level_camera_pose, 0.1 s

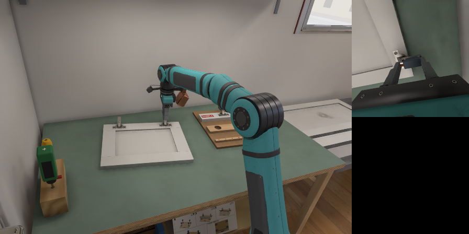R -4 630 1095, 0 100 1, -19 -1 98, 52. Base. Camera 1512, 4 50 86, 100 -8 0
R499657524500600501481499598052 B500500500

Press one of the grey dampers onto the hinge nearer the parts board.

R499662524500600500481500598042
